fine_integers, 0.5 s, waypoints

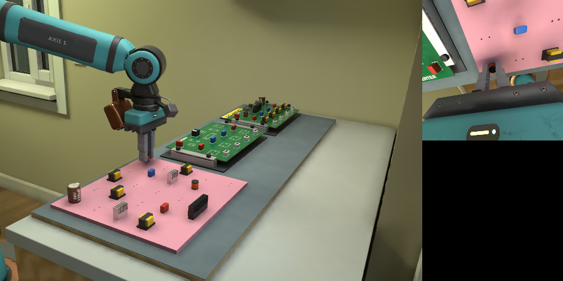R 546 144 41, 0 0 -100, -14 -99 0, 14. Camera 975 -674 409, -29 90 -33, 95 32 5
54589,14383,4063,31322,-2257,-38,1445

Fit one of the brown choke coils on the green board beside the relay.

55807,19545,8504,31332,-2256,-17,0
